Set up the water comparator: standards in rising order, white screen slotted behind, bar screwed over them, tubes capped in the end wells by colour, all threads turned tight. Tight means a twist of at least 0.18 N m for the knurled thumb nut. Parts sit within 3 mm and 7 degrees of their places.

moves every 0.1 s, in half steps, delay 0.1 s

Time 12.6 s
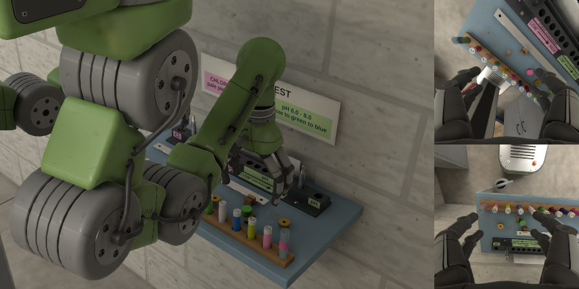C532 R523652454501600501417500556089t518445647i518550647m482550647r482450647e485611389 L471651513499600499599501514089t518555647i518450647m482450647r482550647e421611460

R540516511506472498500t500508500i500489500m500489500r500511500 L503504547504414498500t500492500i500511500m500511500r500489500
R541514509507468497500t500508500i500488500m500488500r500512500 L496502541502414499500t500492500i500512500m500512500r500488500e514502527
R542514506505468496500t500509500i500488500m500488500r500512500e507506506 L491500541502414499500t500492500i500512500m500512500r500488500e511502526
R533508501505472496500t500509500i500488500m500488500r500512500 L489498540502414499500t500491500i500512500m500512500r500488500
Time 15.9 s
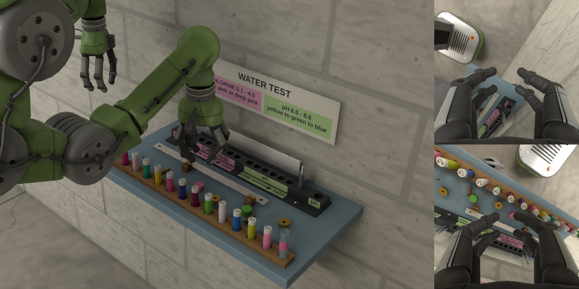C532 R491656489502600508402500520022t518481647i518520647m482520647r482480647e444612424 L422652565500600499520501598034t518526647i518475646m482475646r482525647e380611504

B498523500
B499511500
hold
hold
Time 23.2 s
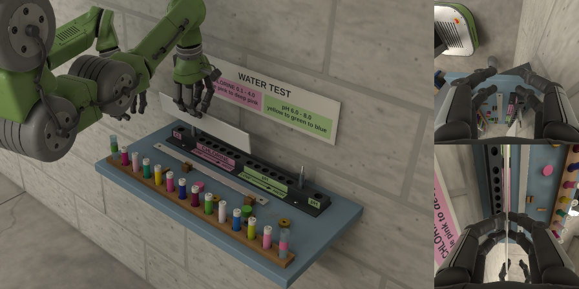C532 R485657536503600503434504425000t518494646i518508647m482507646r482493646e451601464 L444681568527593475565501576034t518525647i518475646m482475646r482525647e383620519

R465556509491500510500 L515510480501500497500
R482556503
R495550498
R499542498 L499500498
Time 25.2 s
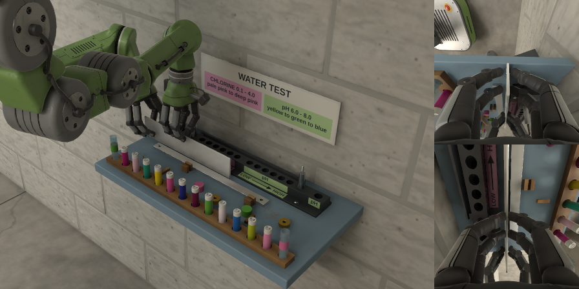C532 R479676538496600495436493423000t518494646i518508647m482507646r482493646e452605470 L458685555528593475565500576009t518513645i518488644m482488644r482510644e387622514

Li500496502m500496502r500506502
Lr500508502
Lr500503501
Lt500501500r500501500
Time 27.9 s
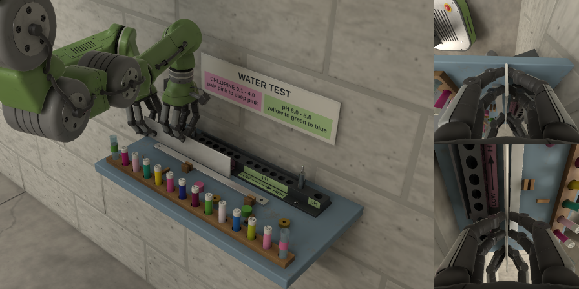C532 R479675538496600495437493423002t519491647i518510647m482509646r482491646e452605469 L458685556528593475565500576000t518506646i518492646m482492646r482506646e387622514

R504466485501506502500t500491500i500508500m500509500r500491500e502486490
R513472464503516501500t500490500i500509500m500510501r500490501e503494471 Le503512503
R521484443503526503500r500493501e503510451
R526492430506532504500t500497500e502526438
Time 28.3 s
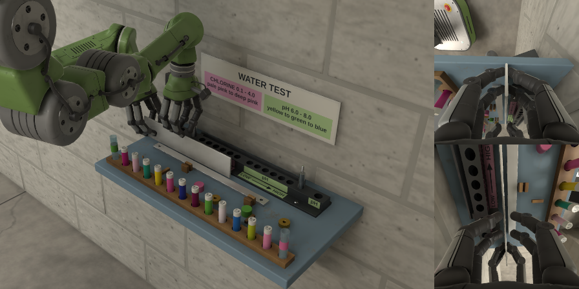C532 R481670533495600497431494428018t519483646i518517647m482517646r482483646e452605463 L458685556528593475565500576000t518506646i518492646m482493646r482506646e387624514

R530492424508536503500r500499500
R531498419506536504500
R531498421505536502500r500499500
R531498421505536502500
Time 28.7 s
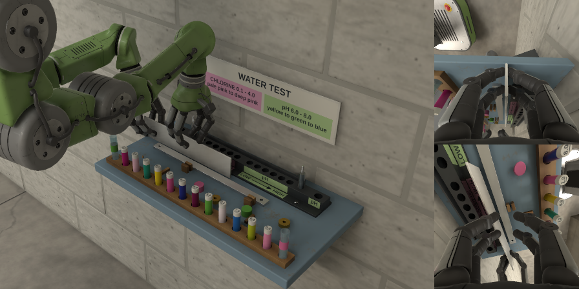C532 R487669518492600504415495447022t519481646i518519647m482519647r482481646e451610448 L458684556528593475565500576000t518506646i518492646m482493646r482506646e387623514

R531498421507536501500
R530496422507536501500
R530496422506536499500
R531498419506536499500
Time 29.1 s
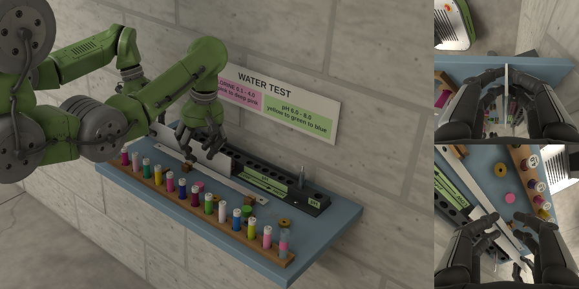C532 R494668502493599512404497471022t519481646i518520647m482519647r482481646e447615435 L458685556528593475565500576000t518506646i518492646m482493646r482506646e387623514

R531498419506536499500
R531498419506536499500
R531496419506536498500
R529496420506536498500
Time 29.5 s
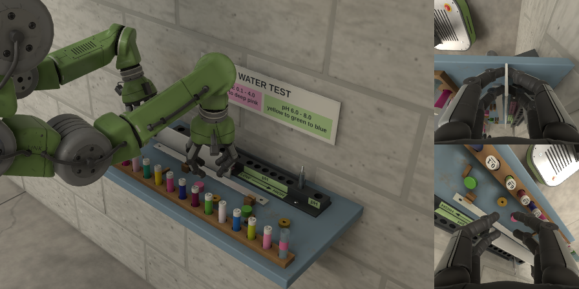C532 R501668486498598518400498497022t519481646i518520647m482519647r482481646e442618425 L458684556528593475565500576000t518506646i518492646m482493646r482506646e387623514

R526502428506532498500
R520512441503526497500
R514522461501518497500
R507534480
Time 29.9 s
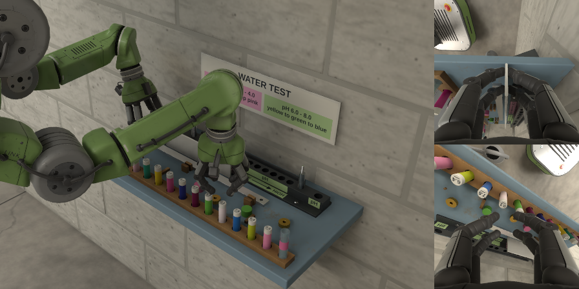C532 R506669472504597522402500518022t519481646i518520647m482519647r482481646e438620420 L458684555528593476565500576000t518506646i518492646m482493646r482506646e387623515

R500532496
R498516501500500500500
hold
hold
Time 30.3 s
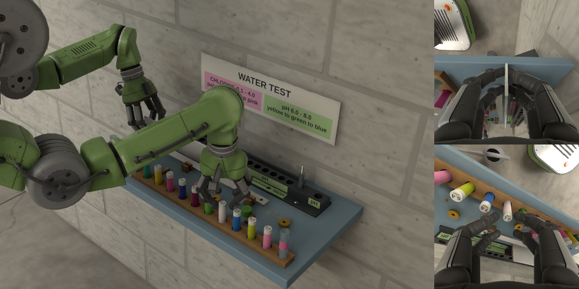C532 R507674471504597522402500521022t519481646i518520647m482519647r482481646e437621420 L458685556528593476565500576000t518506646i518492646m482493646r482506646e387623515

hold
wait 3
R496500502
hold
R497498499 Lt500482490i500528483m500527483
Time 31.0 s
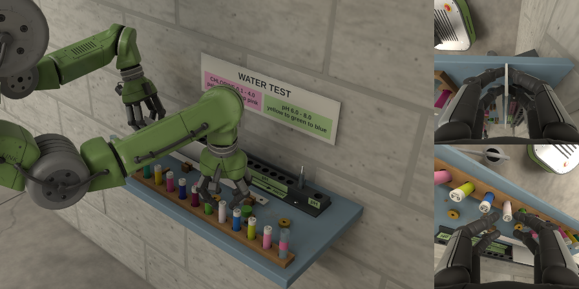C532 R507674471504597522402500521022t519481646i518520647m482519647r482481646e437622420 L458685556528593476565500576000t518506646i518492646m482493646r482506646e387623515

hold
Rt500502500i500497500m500497500r500502500
R497500499t500504500i500495500m500495500r500505500
R496500500t500504500
R496500500t500504500i500495500m500495500r500505500
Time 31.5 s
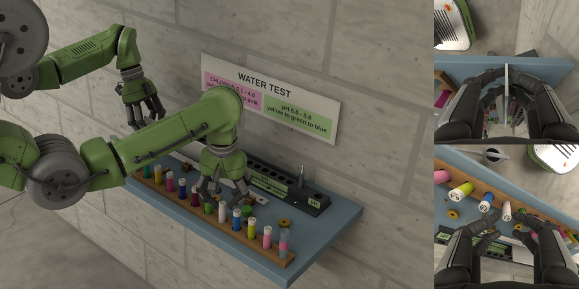C532 R507674471504597522402500521018t519483646i518517647m482517647r482482646e437622420 L458685556528593476565500576000t518506646i518492646m482493646r482507646e387623515

Rt500504500i500495500m500495500r500505500
Rt500501499i500497499m500498499r500502499
R497496499t500505498i500491496m500493497r500507497
R497480499t500509496i500485493m500488494r500512494
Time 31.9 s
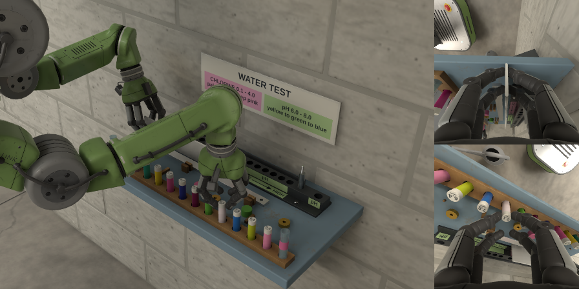C532 R506674471504597522402500521013t519485647i518514647m482512646r482488646e437622420 L458684556528593476565500576000t518506646i518492646m482493646r482507646e387623515

R499460503t500511495i500485493m500487494r500513494e503480503 Le501500502
R497444514t500512495i500485494m500490496
R493442534
R486458565500498500500
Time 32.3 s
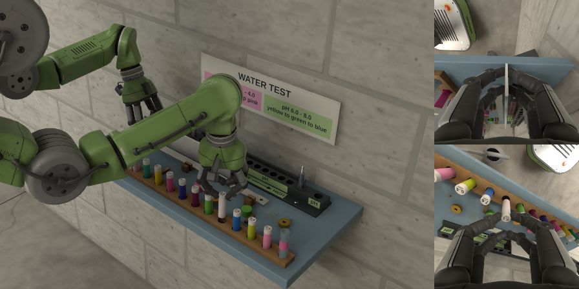C532 R506666473505597522402500521011t519486646i518513646m482506643r482494643e438618421 L458685556528593476565500576000t518506646i518492646m482493646r482507646e387623515

R482474590
R481484604500498500500
R481484608500496500500
R481486608
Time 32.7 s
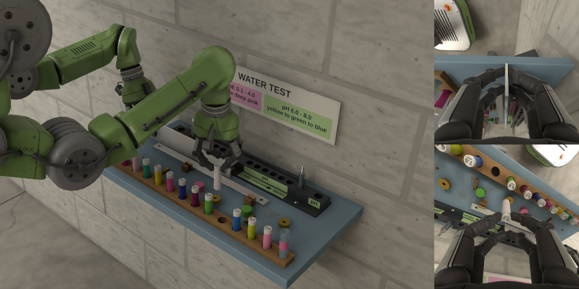C532 R503661489504598521402500519010t519486646i518513646m482505644r482494643e443617427 L458685556528593476565500576000t518506646i518492646m482493646r482507646e387623515

R480484606502498499500
R479484607502498499500
R479484607503496501500
R480484606
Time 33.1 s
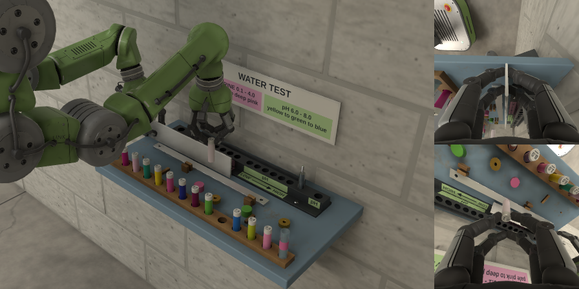C532 R499658515504598521401500517010t519486646i518513646m482505644r482494643e451613444 L458684556528593476565500576000t518506646i518492646m482493646r482507646e387623514

R482484606502498499500
R482488606502496499500
R482498599
R486520578
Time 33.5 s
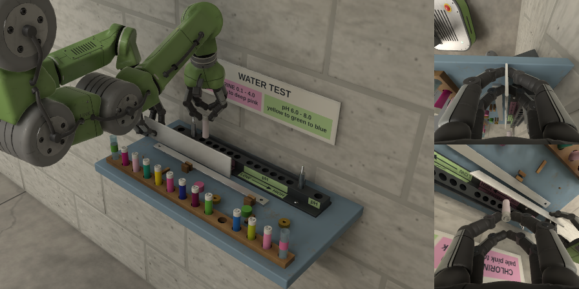C532 R495656537503598521401500515010t519486646i518513646m482505644r482494643e455607460 L458685556528593476565500576000t518506646i518492646m482493646r482507646e387623514

R490542552
R494550527
R499544507504498498500
R501528497
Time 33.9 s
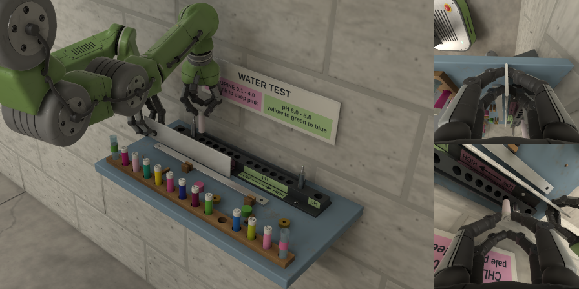C532 R493664548503598521401500514010t519486646i518513646m482505644r482494643e456608466 L458685556528593476565500576000t518506646i518492646m482493646r482507646e387623514

R500510496
hold
hold
hold
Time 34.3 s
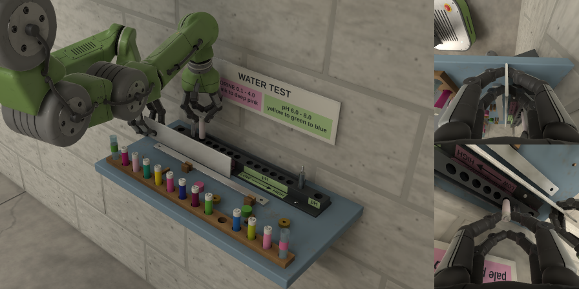C532 R493666548503597522401500514010t519486646i518513646m482505644r482494643e455608465 L458685556528593476565500576000t518506646i518492646m482493646r482507646e387623514

hold
hold
R500498496
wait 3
R499504498
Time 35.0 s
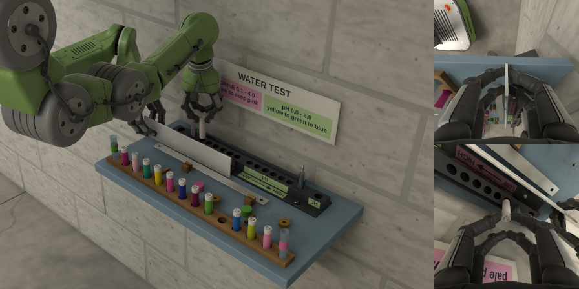C532 R493666548503597522401500514010t519486646i518513646m482505644r482494643e455609465 L458685556528593476565500576000t518506646i518492646m482493646r482507646e387623514

R499510498
R498518496
R499524498
R498526496
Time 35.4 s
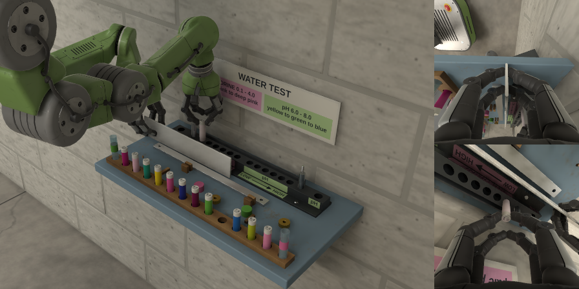C532 R493670548503597522401500514010t519486646i518513646m482505644r482494643e455610465 L458685556528593476565500576000t518506646i518492646m482493646r482507646e387623514

R499520498
R498510496
hold
R499498498 Lt500483491m500527484
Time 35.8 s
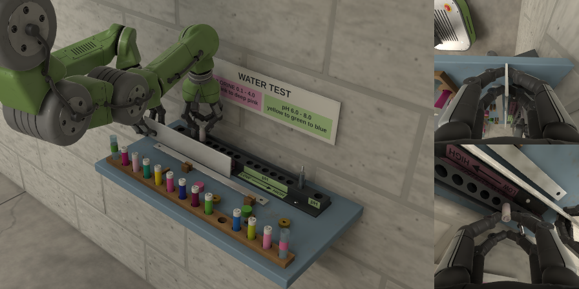C532 R493673547503597522401500514010t519486646i518513646m482505644r482494643e455611465 L458685556528593476565500576000t518506646i518492646m482493646r482507646e387623514

hold
Rt500508497i500488496m500494497r500506498
Rt500503499i500496499m500498499r500502499
R499496498t500499500i500501500m500501500r500499500
Rt500499500i500501500m500501500
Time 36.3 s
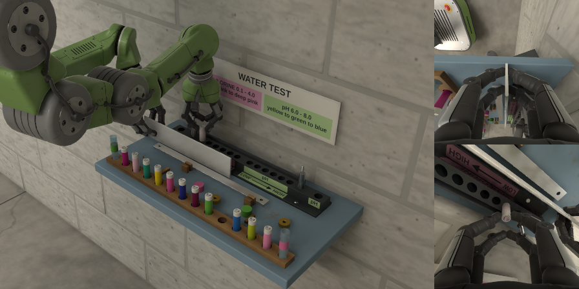C532 R493673548503597522401500514012t519486646i518514646m482506644r482493644e455611465 L458685556528593476565500576000t518506646i518492646m482493646r482507646e387623514

R499494498t500498500i500502500m500502500r500498500
R498480496t500498500i500502500m500502500r500498500
R498464494t500497500i500503500m500503500r500497500
R488450488t500498500m500507501r500494501
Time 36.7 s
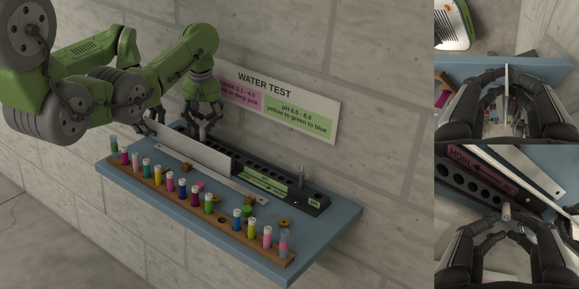C532 R493670548503597522401500514017t519483646i518516647m482508644r482491644e455610465 L458685556528593476565500576000t518506646i518492646m482493646r482507646e387623514

R475446478i500502500m500509502r500493502e487490484 Le503500503
R455460461503500501500t500499500m500508502r500493502e472506460 Le503502503
R435480445504500500500i500501500r500495502
R420502434506498499500i500501500m500503501
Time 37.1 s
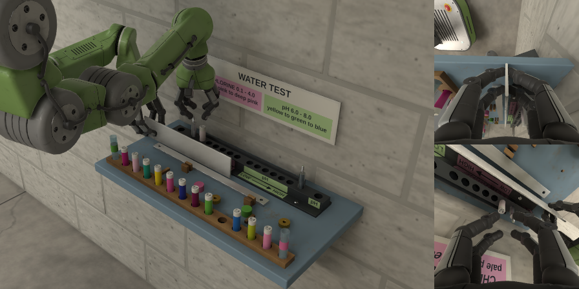C532 R487661542503597524401500514021t519481646i518518647m482517646r482484645e449612456 L458685556528593475566500576000t518506646i518492646m482493646r482507646e387624514

R415510434508498499500r500498501
R413516435508498499500
R416518436509498501500
R416518436509496501500m500501500r500499500
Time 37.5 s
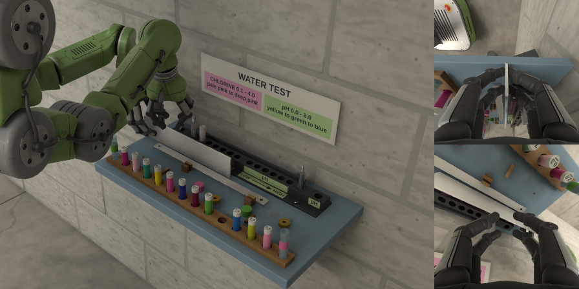C532 R472663531504596529401501513022t519481646i518519647m482519646r482482647e441619442 L458684556528593476565500576000t518506646i518492646m482493646r482507646e387624514

R419520439507496501500
R436522451506498499500
R455528465
R477536482
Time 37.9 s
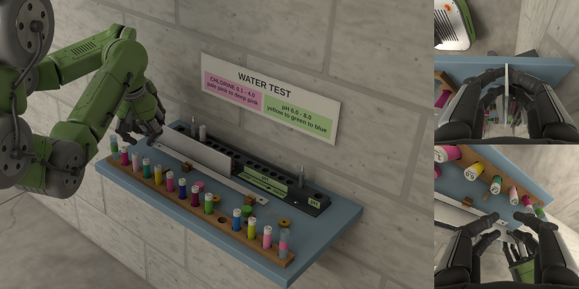C532 R455667518504593535401501511022t519481646i518519647m482519646r482481647e432625422 L458684556528593476565500576000t518506646i518492646m482493646r482507646e387624515

R491538495
R498524501
hold
R498500496
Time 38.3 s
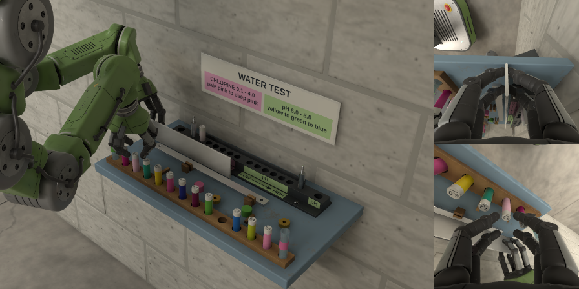C532 R454673517504594535401500511022t519481646i518519647m482519646r482481647e431626421 L458685556528593476565500576000t518506646i518492646m482493646r482507646e387624515

hold
hold
hold
Rt500504500i500495500m500495500r500505500
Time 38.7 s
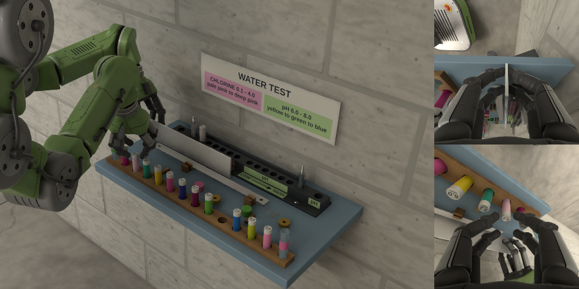C532 R454673517504594535401500511022t519481646i518519647m482519646r482481647e431626421 L458684556528593476565500576000t518506646i518492646m482493646r482507646e387624514

R499500498
Rt500504500i500495500r500505500
R499500498t500504500i500495500m500495500r500505500
Rt500504500i500495500m500495500r500504500
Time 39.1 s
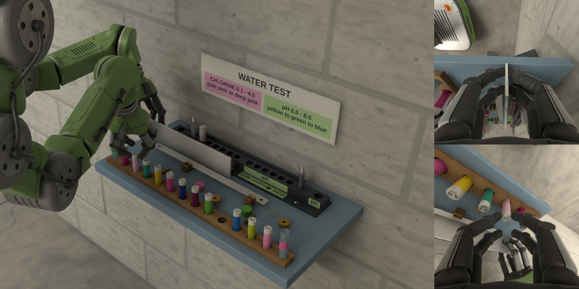C532 R454673517504594535401500511014t519485646i518515647m482515646r482485647e431626421 L458685556528593476565500576000t518506646i518492646m482493646r482507646e387624515

R499496498t500502499i500495498m500497499r500504499
R499480498t500506497i500489495m500492496r500509496
R500464500t500510495i500483492m500487494r500514493
R511454506502496499500t500511495
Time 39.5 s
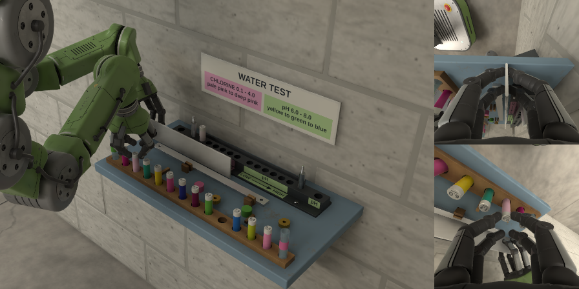C532 R454672517504594535401500511012t519485647i518513647m482510645r482491645e431626421 L458685556528593476565500576000t518506646i518492646m482493646r482507646e387624515

R528454514502492499500t500512495i500484493m500491496r500509496
R554462529500488500500
R575470542500486500500
R586472548500482500500
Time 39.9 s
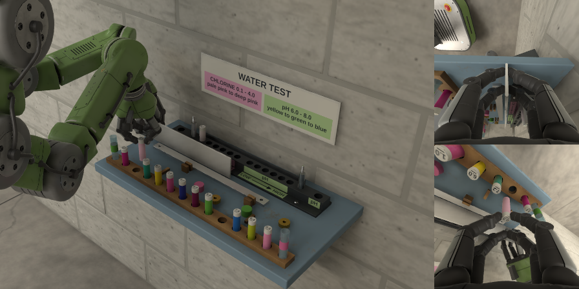C532 R461663521502593536400500505010t519486646i518513646m482506644r482495644e436622431 L458684556528593476565500576000t518506646i518492646m482493646r482507646e387624515

R589472549500482500500e551466574 Le501500502
R589470549500482500500
R588472547500482500500
R587480550501484497500
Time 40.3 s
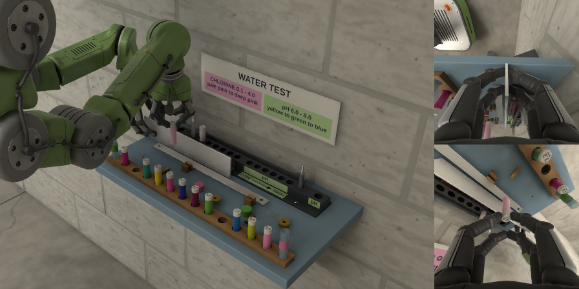C532 R480657532496594535400499491010t519486646i518513646m482506644r482495644e447615446 L458685556528593476565500576000t518506646i518492646m482493646r482507646e387624514

R583494551501488497500
R561518541501492497500
R540536528502496499500
R518546512
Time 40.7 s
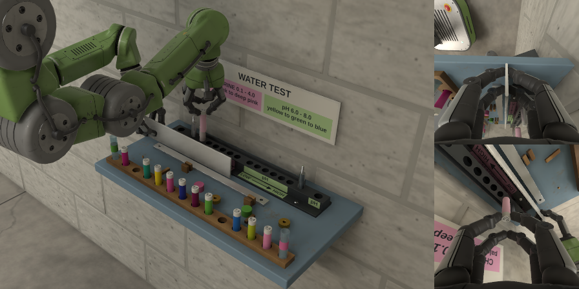C532 R495659542493594535402499483010t519486646i518513646m482506644r482495644e457610457 L458685556528593476565500576000t518506646i518492646m482493646r482507646e387624514

R503540503
R497526497
hold
hold
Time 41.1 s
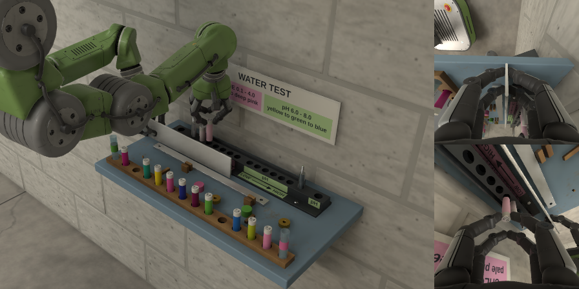C532 R497665543493593535402500483010t519486646i518513646m482506644r482495644e458612457 L458684556528593476565500576000t518506646i518492646m482493646r482507646e387624514

hold
hold
hold
R497504497
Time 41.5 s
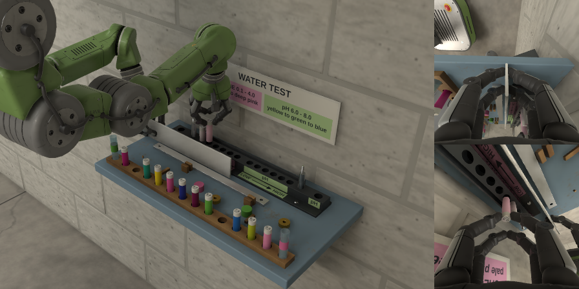C532 R497666543494593535401500483010t519486646i518513646m482506644r482495644e458612457 L458685556528593476565500576000t518506646i518492646m482493646r482507646e387624514

R497510497
R497518497
R499524498
R499524498
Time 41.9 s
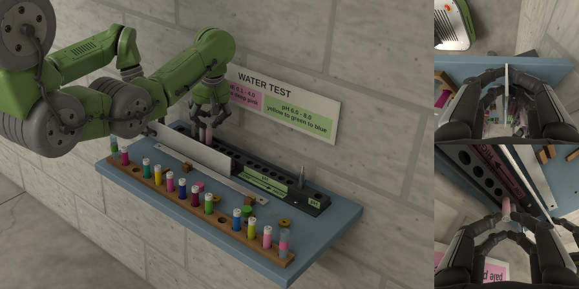C532 R497669543494593535401500483010t519486646i518513646m482506644r482495644e457613457 L458685556528593476565500576000t518506646i518492646m482493646r482507646e387624514

R499520498e502514504
Re501516502 Le503500503
hold
hold
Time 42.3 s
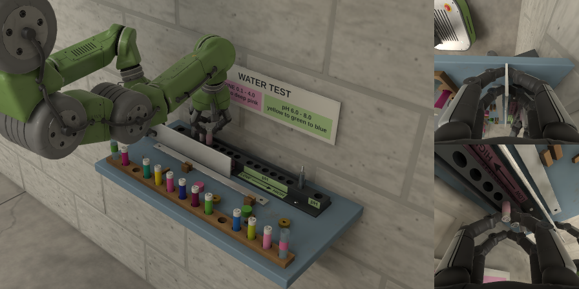C532 R497672543494593535401500483010t519486646i518513646m482506644r482495644e457615457 L458684556528593476565500576000t518506646i518492646m482493646r482507646e387624514

hold
Rt500509497i500487495m500493497r500507497
Rt500503499i500496499m500498499r500502499
Rt500499500i500501500m500501500r500499500
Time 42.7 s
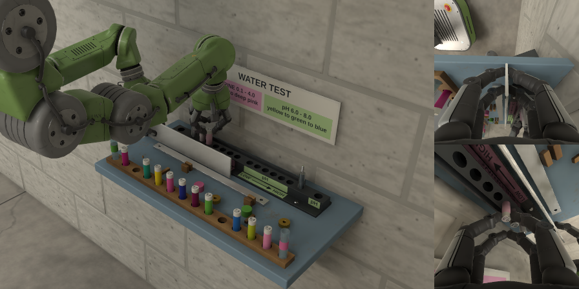C532 R497672543494593535401500483011t519486646i518513646m482506644r482494644e457615457 L458685556528593476565500576000t518506646i518492646m482493646r482507646e387624514

R499494498t500499500i500501500m500501500r500499500
R498480496t500498500i500501500m500502500r500498500
R501466491t500498500i500502500m500502500r500498500
R509468470500502500500t500496499i500504499m500504500r500496500
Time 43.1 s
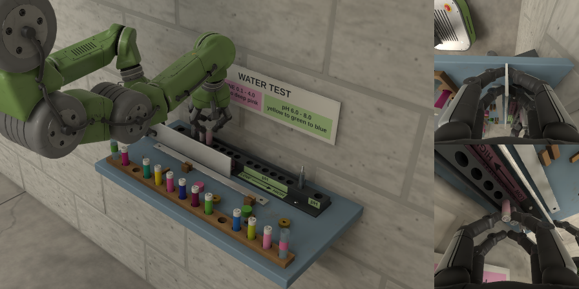C532 R497668543494593536401500483015t519483646i518515647m482509644r482492644e457615456 L458685556528593476565500576000t518506646i518492646m482493646r482507646e387624514

R517482443t500497500m500506501r500494501
R526492415500504500500t500499500i500503500m500507502r500492502 Lt500484492i500528482r500472483
R532496397500506500500m500507502r500493502
R536498391500506500500r500494501
